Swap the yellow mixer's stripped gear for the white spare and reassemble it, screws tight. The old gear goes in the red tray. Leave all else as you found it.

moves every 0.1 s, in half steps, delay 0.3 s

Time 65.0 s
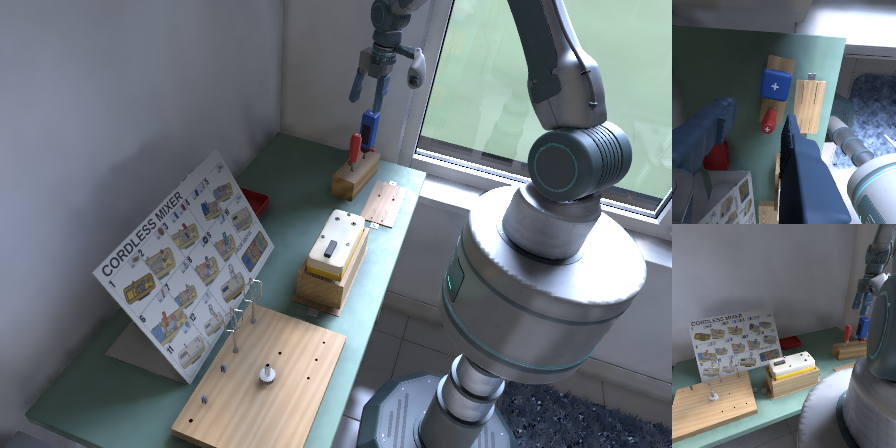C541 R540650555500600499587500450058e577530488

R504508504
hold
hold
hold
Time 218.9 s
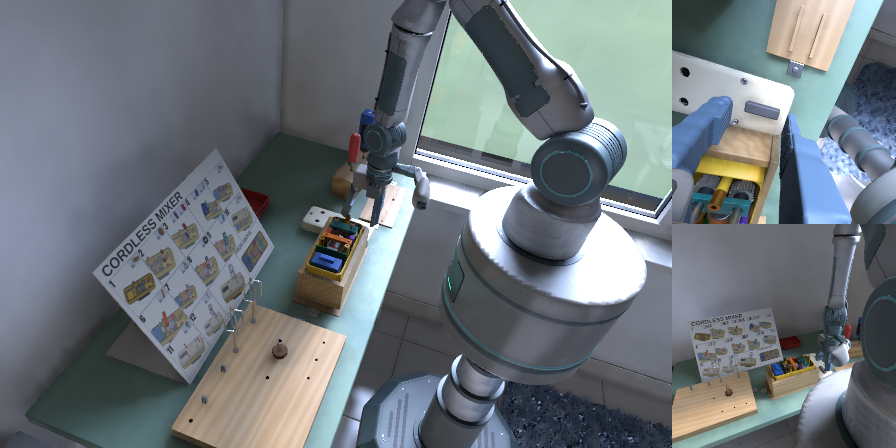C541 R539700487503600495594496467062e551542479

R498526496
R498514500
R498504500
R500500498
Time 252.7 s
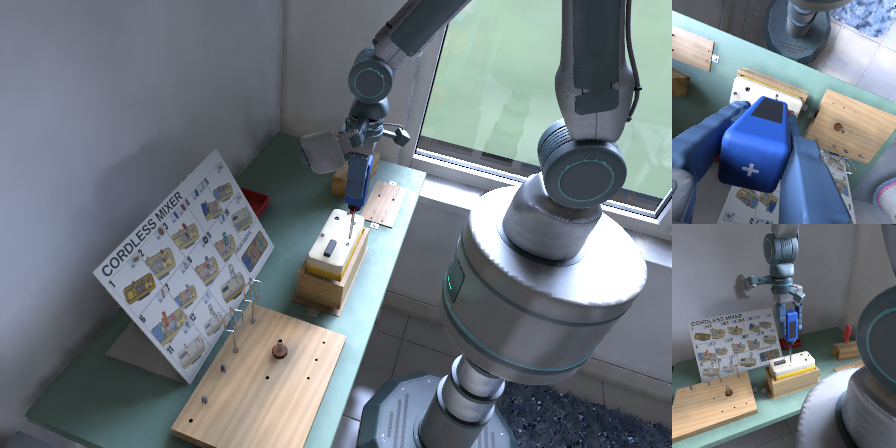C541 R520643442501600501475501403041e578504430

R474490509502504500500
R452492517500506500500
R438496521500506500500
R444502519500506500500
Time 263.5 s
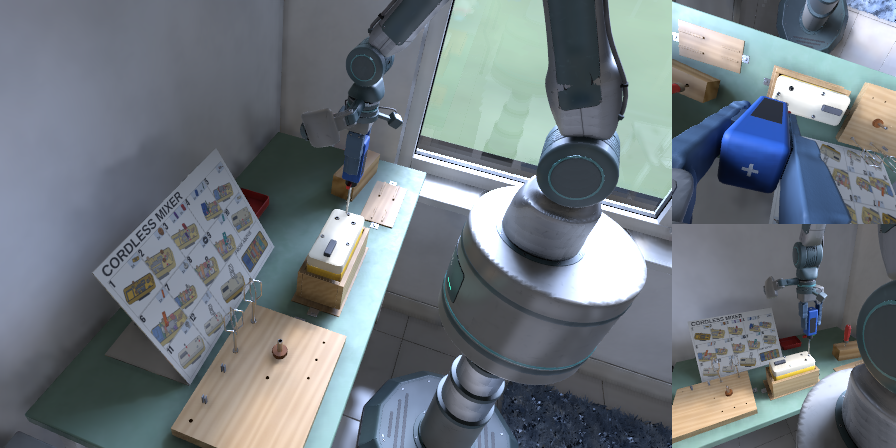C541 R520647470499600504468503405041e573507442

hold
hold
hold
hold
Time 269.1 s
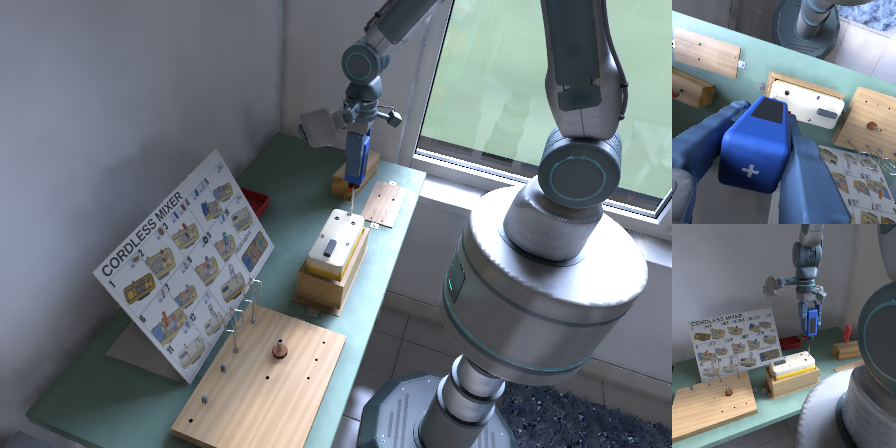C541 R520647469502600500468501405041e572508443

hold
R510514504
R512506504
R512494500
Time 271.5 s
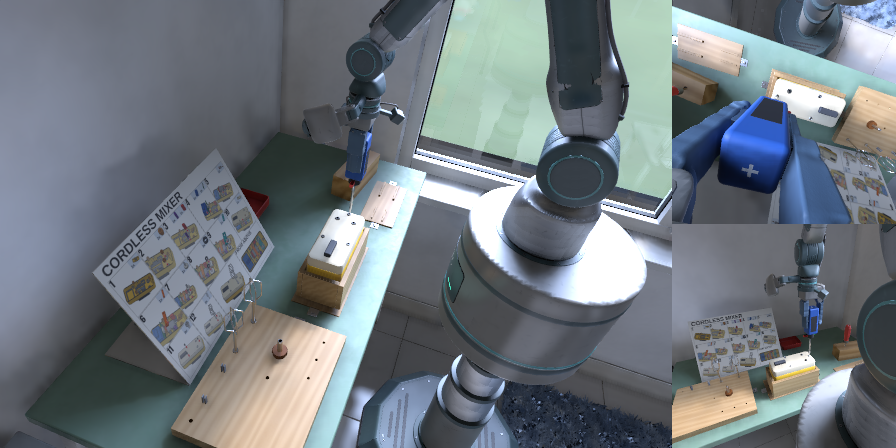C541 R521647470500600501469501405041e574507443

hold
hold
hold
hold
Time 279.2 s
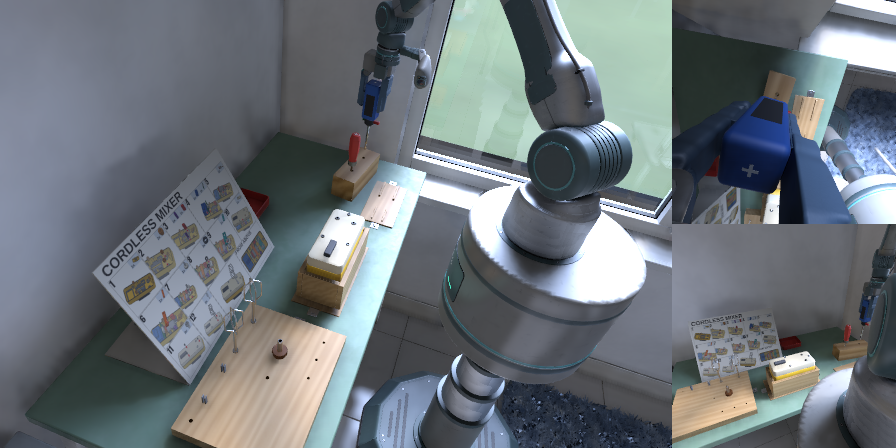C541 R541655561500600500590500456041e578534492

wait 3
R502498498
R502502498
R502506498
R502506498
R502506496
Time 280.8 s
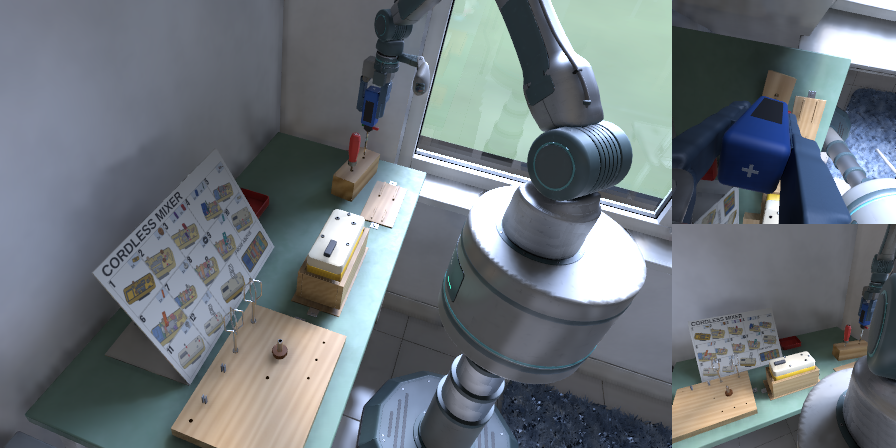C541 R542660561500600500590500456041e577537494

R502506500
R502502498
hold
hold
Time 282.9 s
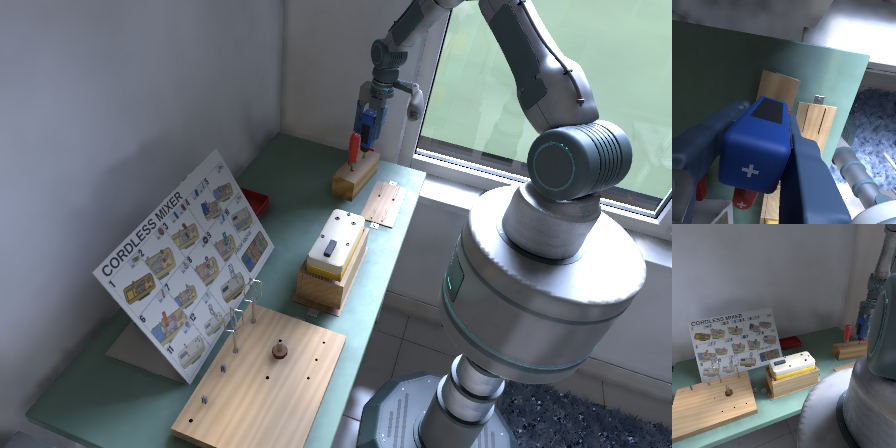C541 R542678561499600500589501455041e574546500

hold
R504498496
R508498494
hold
hold
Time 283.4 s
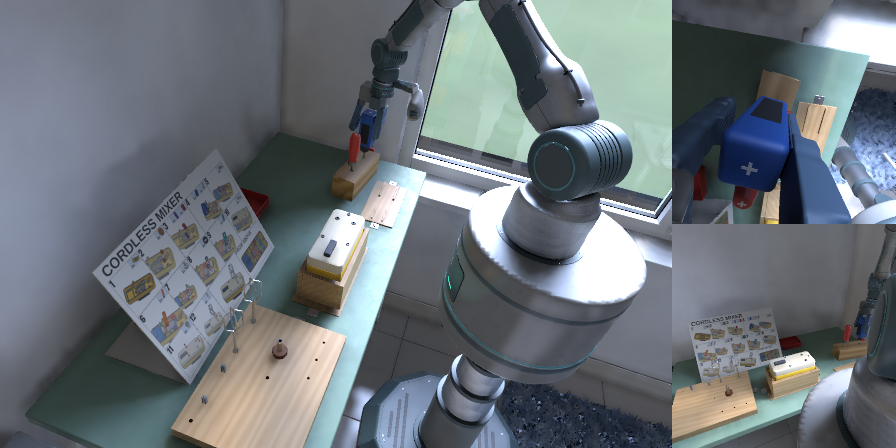C541 R542678561499600500589501455058e574546500

hold
R502478498
R502454498
R502424498
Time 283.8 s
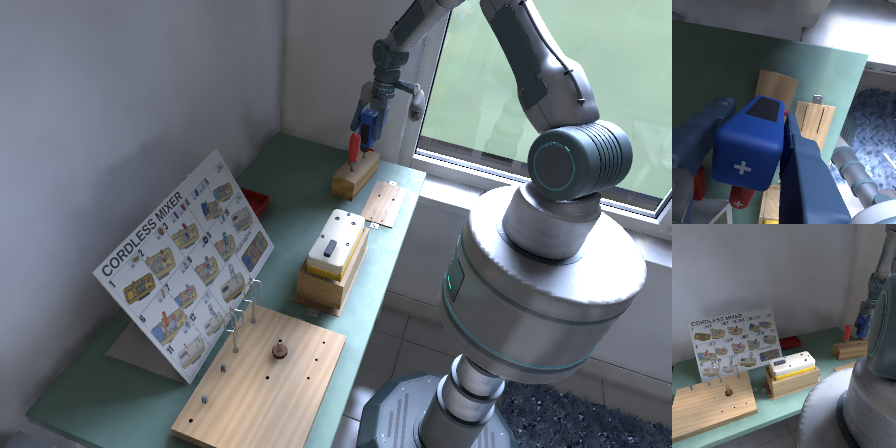C541 R543678560499600500589501455058e574546500

R502408496
R500406496
R498420490500502500488
R487446468500508500500
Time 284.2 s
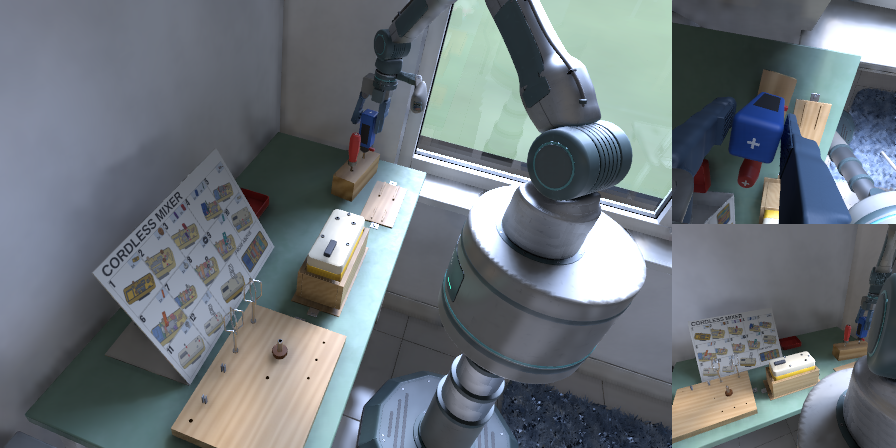C541 R543667560499600500589501455058e577537495

R477474445500514500500
R466494423500520498500
R460504409500522500500
R458508401498524500500
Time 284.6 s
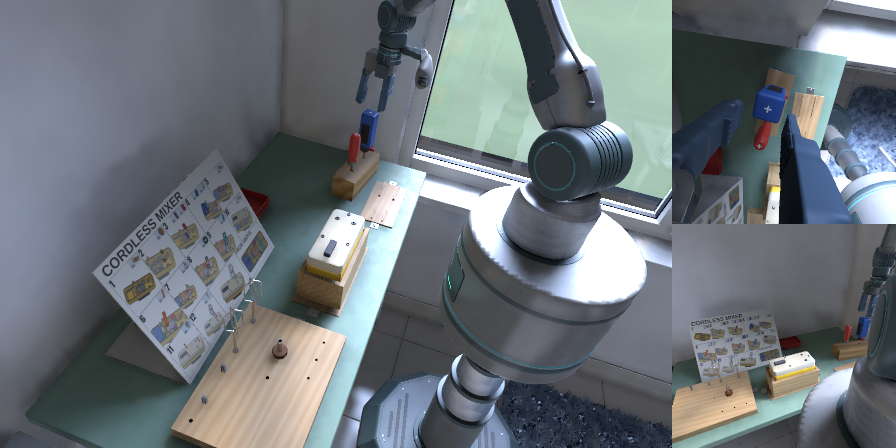C541 R541652556499600501587501452046e577529488

R460510401498526500500
R458510403498526500500
R458510403498524500500
R458508403500524500500
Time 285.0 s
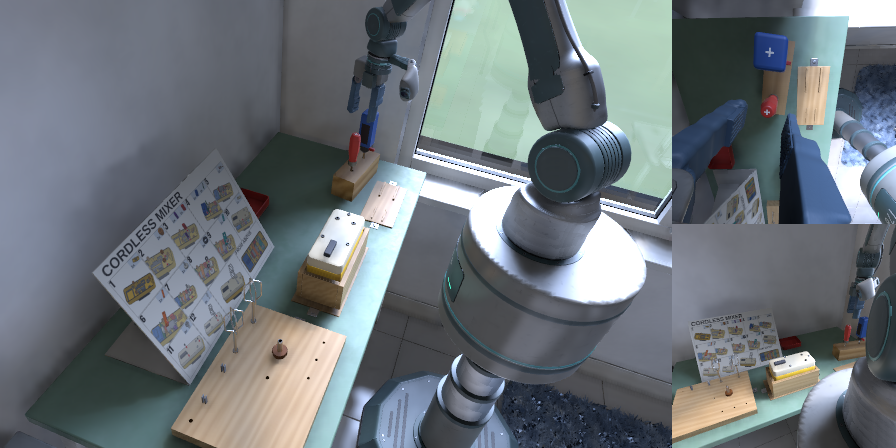C541 R532654536500600501578501437046e572524478

R460508401500524502500
R460508401498524502500
R460510403498524500500
R458510403498526500500
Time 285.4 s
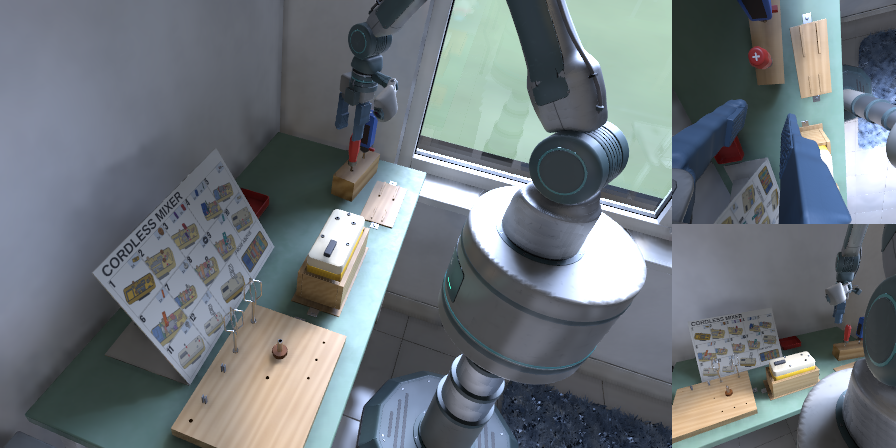C541 R522657516500600501564501423046e567521468

R456510403498526502500
R458508403498524502500
R460508403500524500500
R460510403500526500500
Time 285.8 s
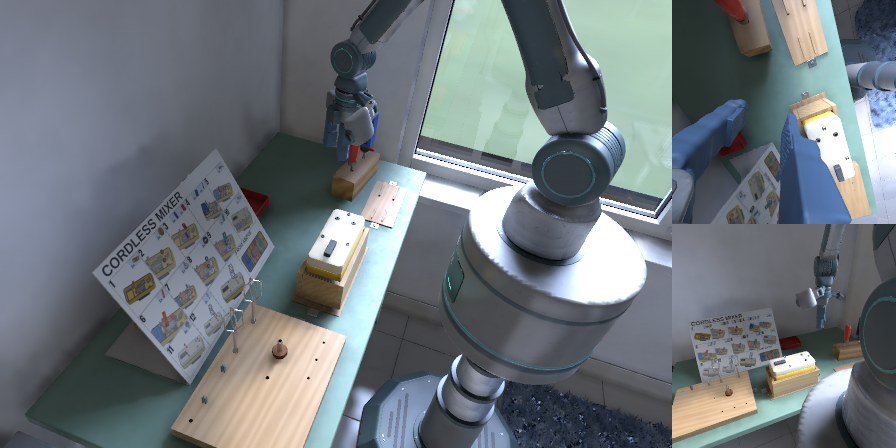C541 R512659494500600501548501412046e560520459

R458510403498526502500
R458510403498524502500
R458510403498524502500
R456510403500524502500
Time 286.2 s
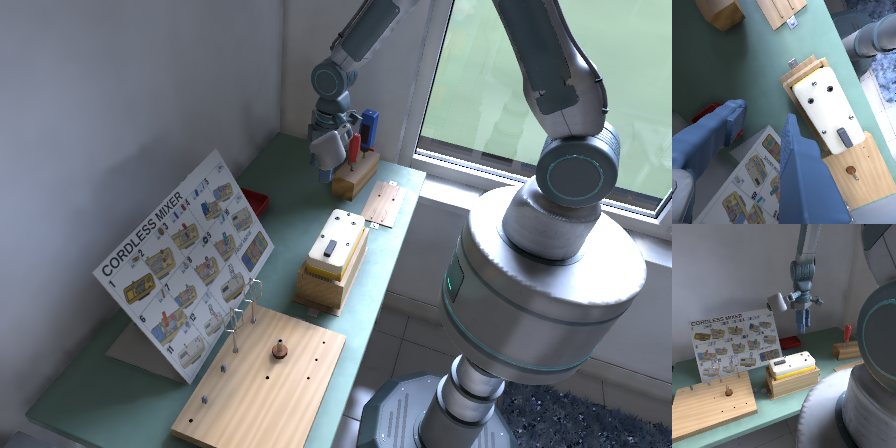C541 R503662473500600501531501405046e554521448

R456508405500524500500
R458510405498526500500
R458510405498526502500
R458510405498524502500
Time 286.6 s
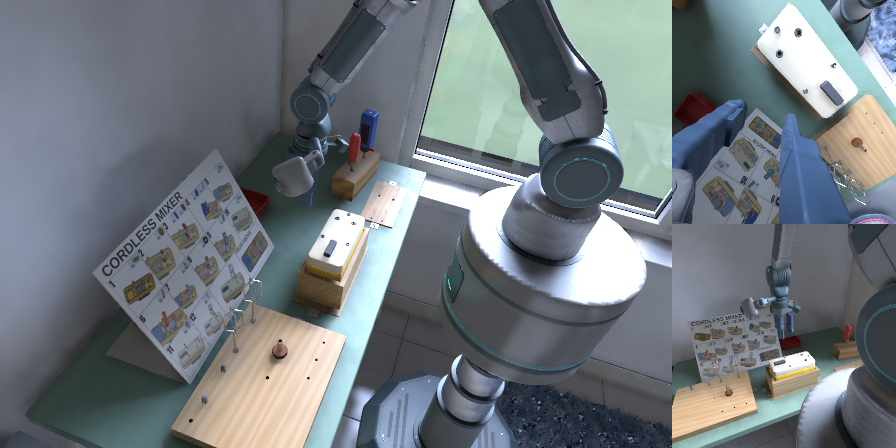C541 R493665452500600501513501401046e547523437

R458508405498524502500
R458510405498526502500
R458510405498526502500
R460510411500522500500
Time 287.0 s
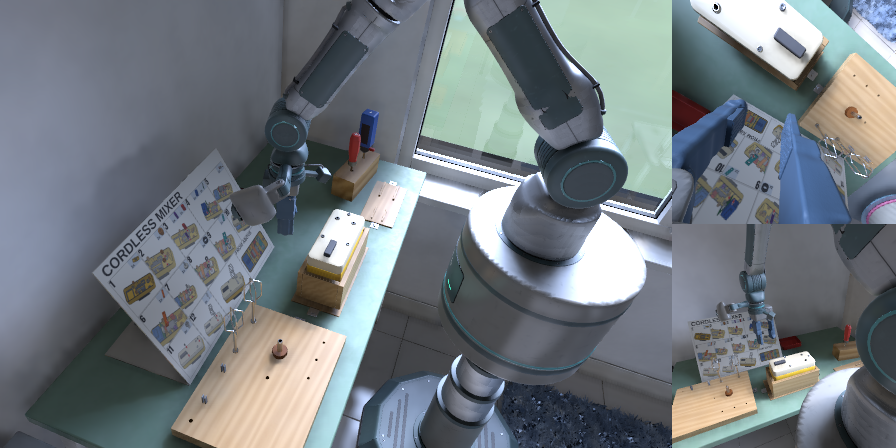C541 R484667431500600501493501400046e541527426

R464508423500520500500
R473506441498516502500
R483510460498510502500
R494526480498506502500
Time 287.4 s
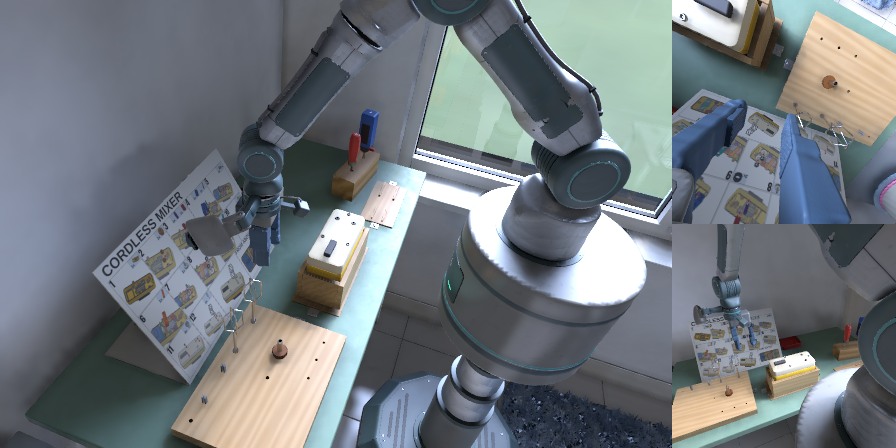C541 R475670411501600501475501403046e536534415

R500548496
R502558502
R502558504
R504544506
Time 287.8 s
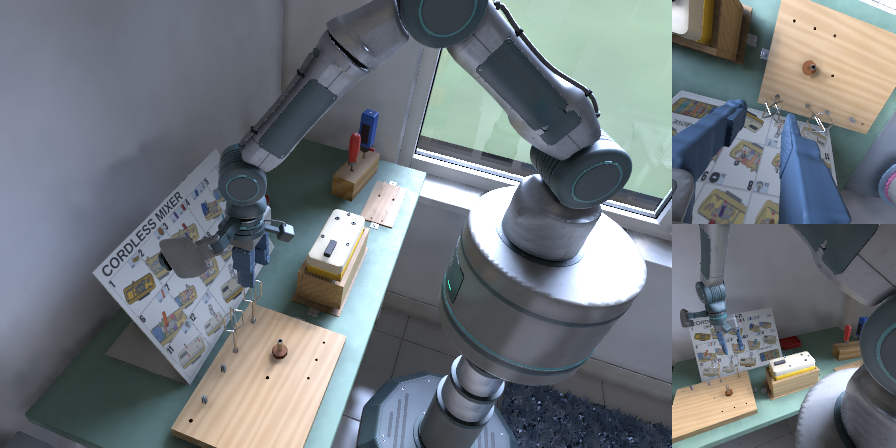C541 R471675403500600501468501405046e532539412

R506526508
R504508506
hold
hold
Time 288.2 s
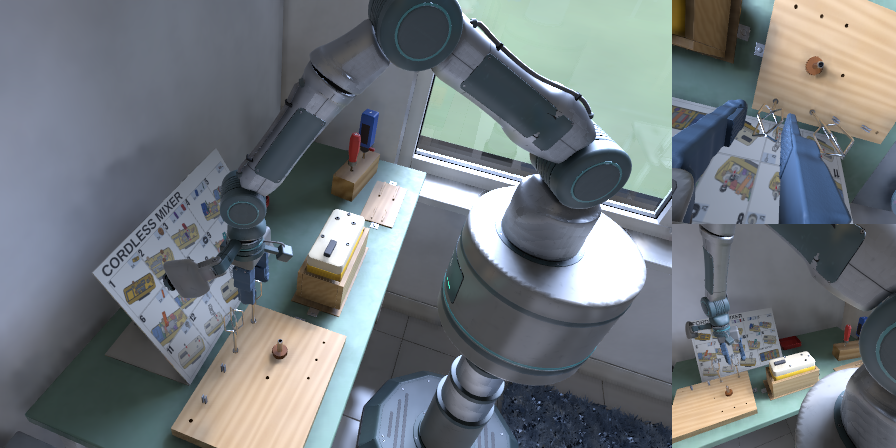C541 R471687404500600500468500405046e528545411

R502498502500500500460
R502498502500500500460
R502498502500500500460
R502496502500500500468
hold
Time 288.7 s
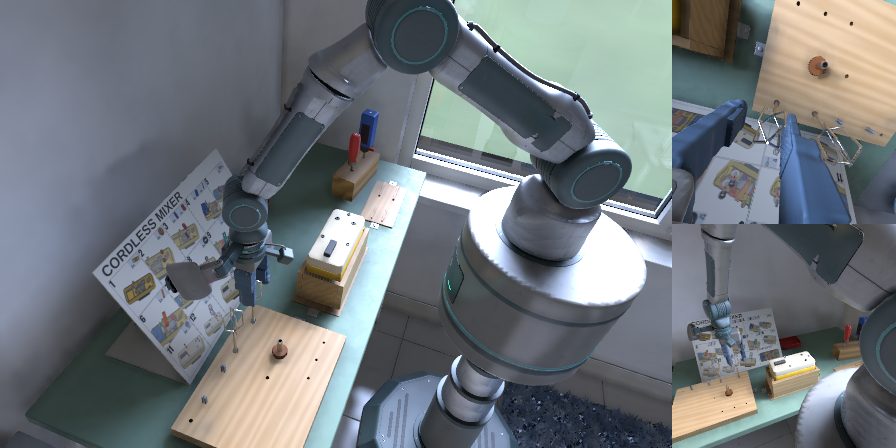C541 R471687404500600500468500405042e527546412

hold
hold
hold
hold
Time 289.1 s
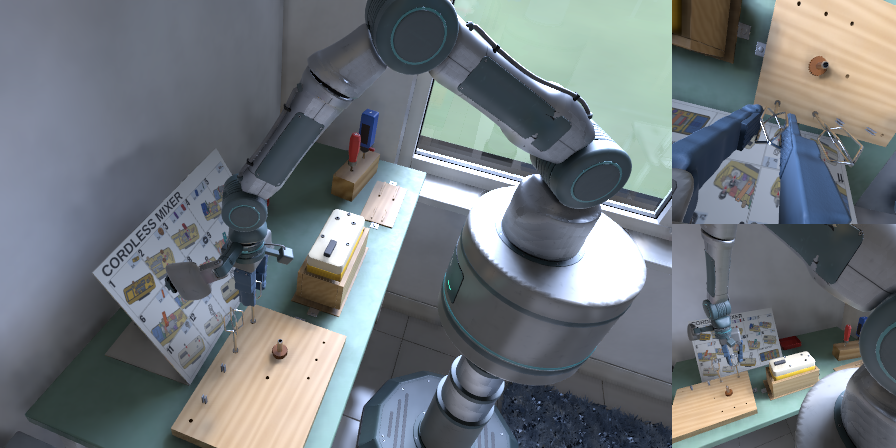C541 R471687404500600500468501405027e527546412

hold
R504498504
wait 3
R502488502
R502478502
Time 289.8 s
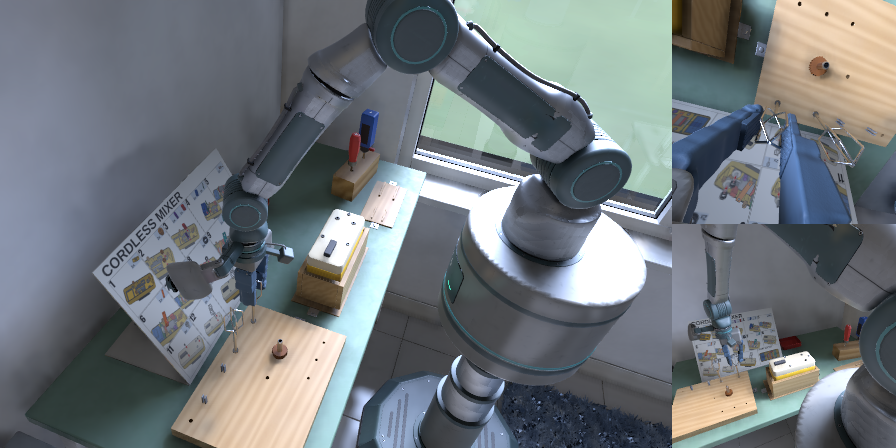C541 R471687405500600500468500405027e528546412

R502474502
R502472502
R502460502
R504446504
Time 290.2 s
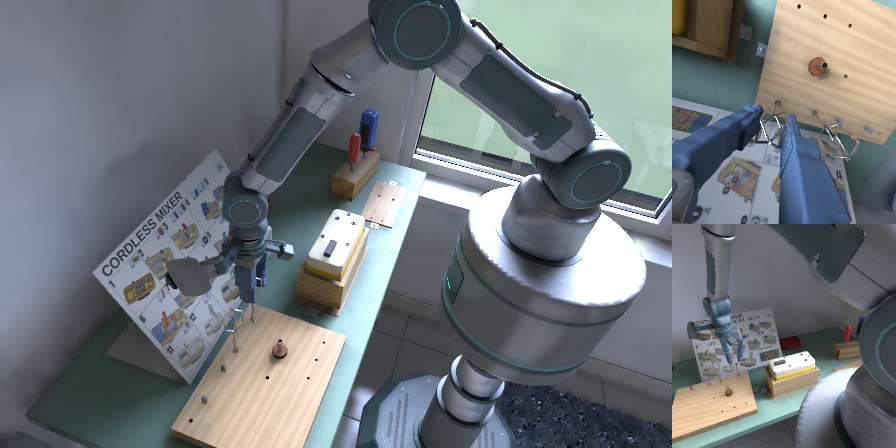C541 R471684405500600500468500405027e529543412

R514442518
R527444535
R539450555
R550454569
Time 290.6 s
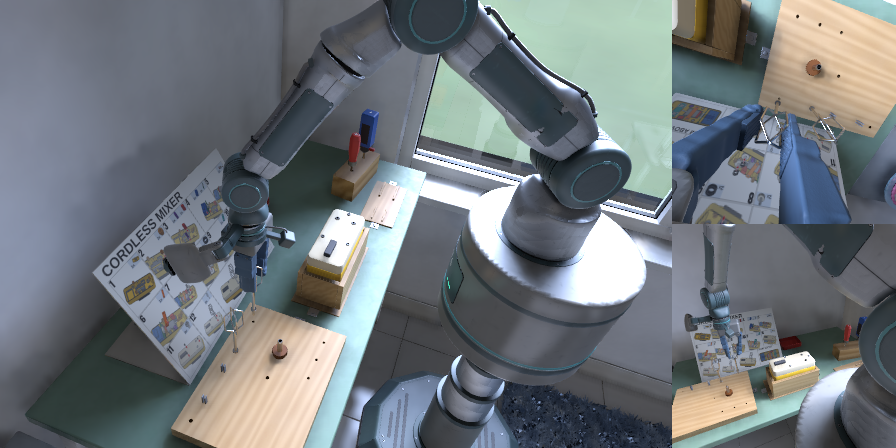C541 R472674406500600500468500405027e534536413

R554456575
R556456577
R556456577
R556456577
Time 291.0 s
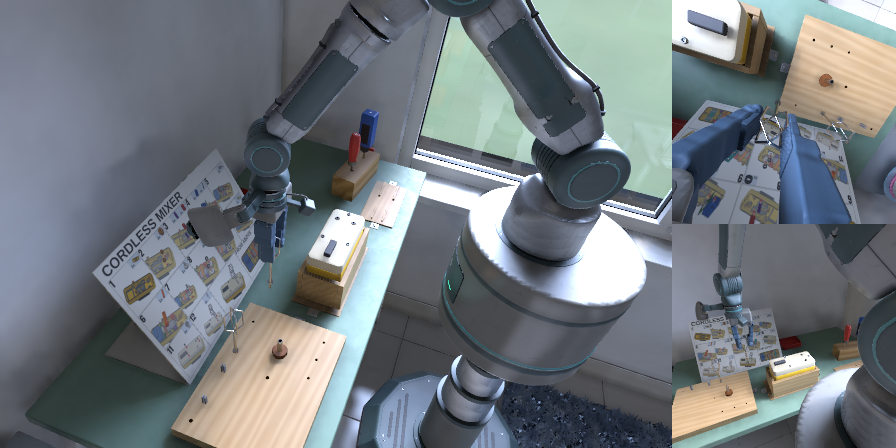C541 R482664420499600500468500405027e543526421

R556456577
R556460579
R556466581
R558474581
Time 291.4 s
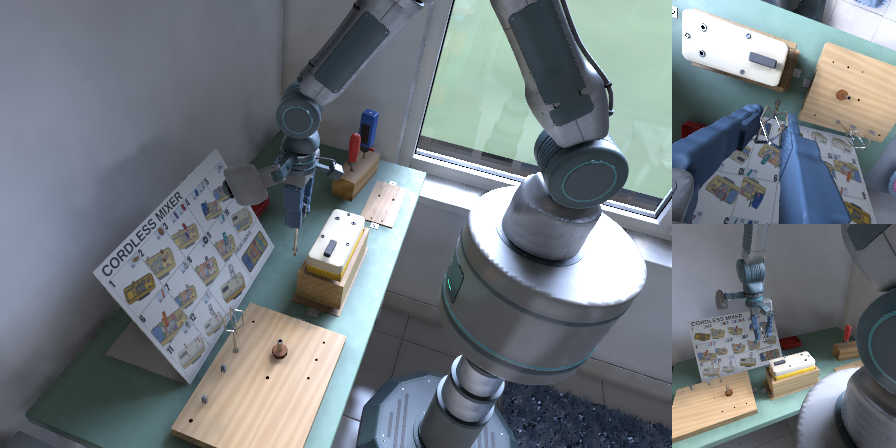C541 R494655437499600500468500405027e554517430

R558482581
R556490577
R548494567
R539496553
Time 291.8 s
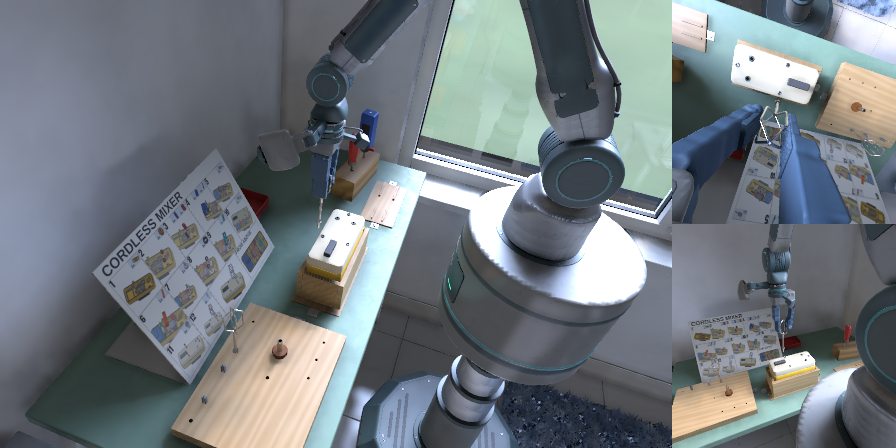C541 R506650454500600500468500405027e564511438

R525500533
R514506516
hold
R502500500
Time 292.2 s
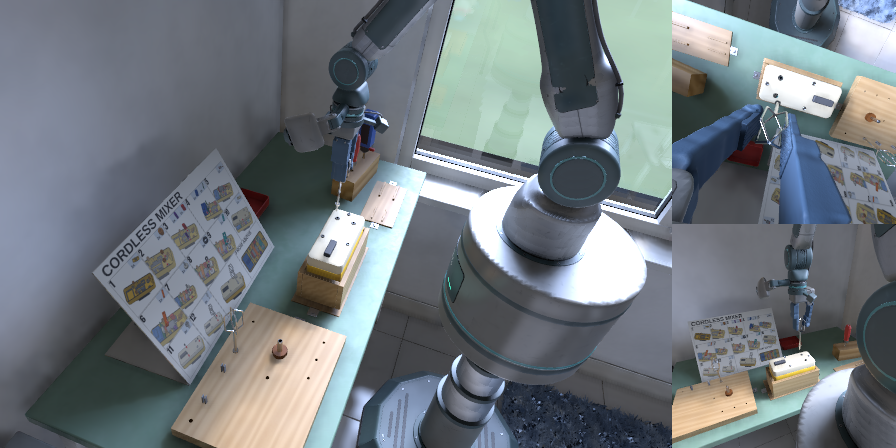C541 R514649466500600500468500405027e568510443

hold
hold
hold
hold
R502498496
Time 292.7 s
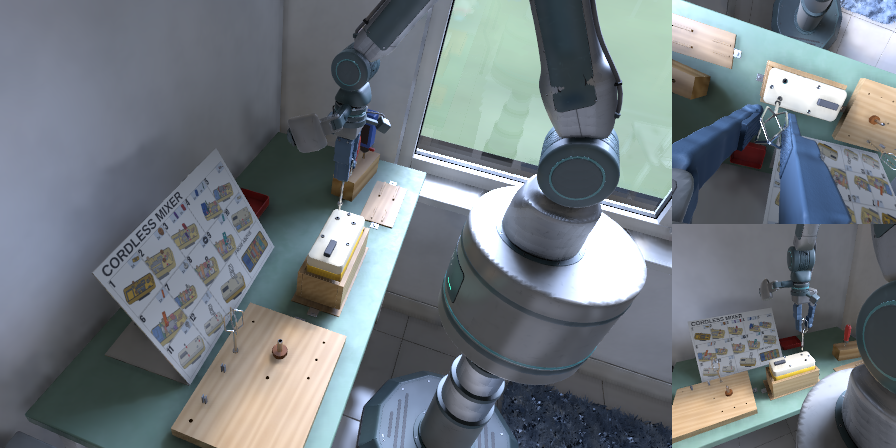C541 R514650467500600500468501405027e568510443

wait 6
R500500498
R500506498
R500510498
R502510498
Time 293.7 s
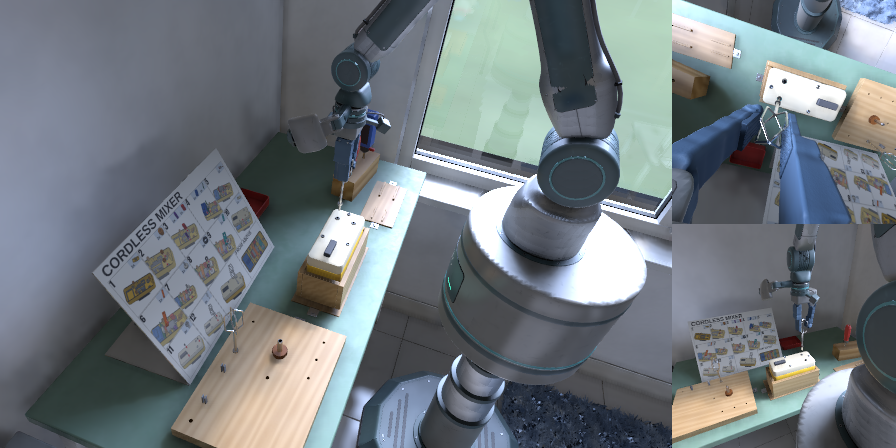C541 R514650467500600500468500405027e568510443

R502508498
R502508498
R502508498
R502508500
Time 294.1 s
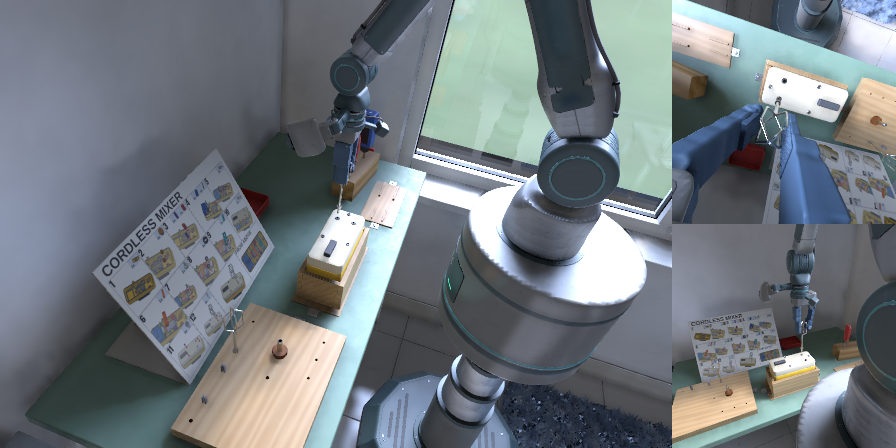C541 R514653467500600500468501405027e566512444

R500508500
R502510498
R502510498
R502506498
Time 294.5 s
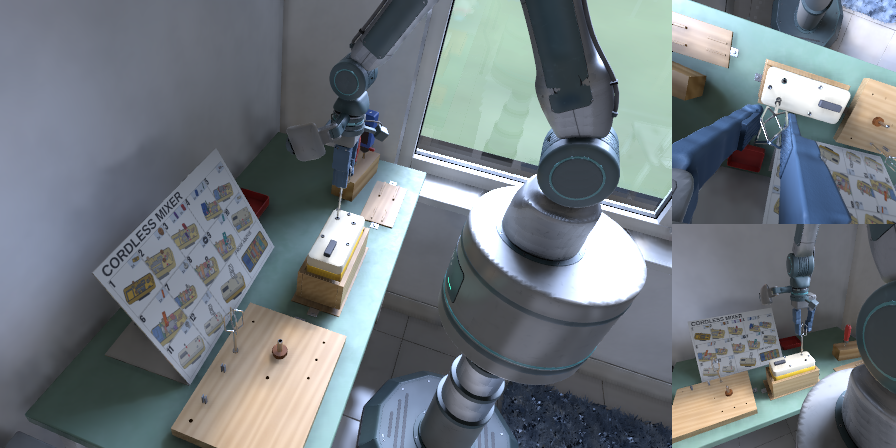C541 R514655467500600500468500405027e564513445

R502502498
hold
hold
R502508500
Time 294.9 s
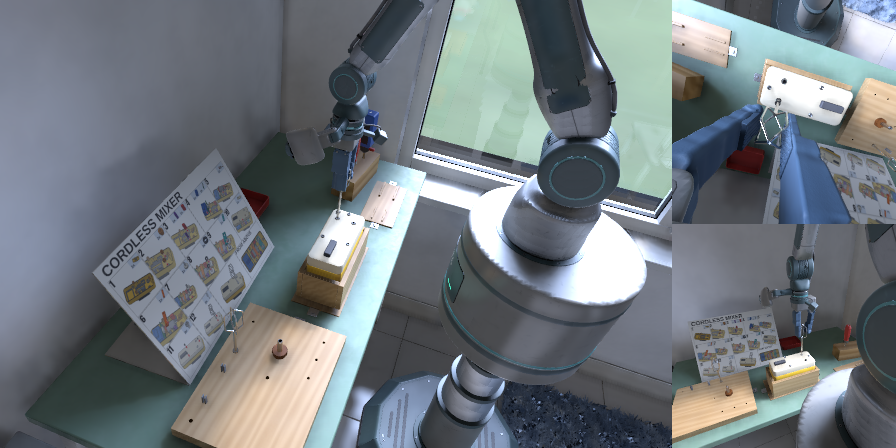C541 R514657467500600501468501405027e563514445

R502518500
R502524500
R500524500
R502524500
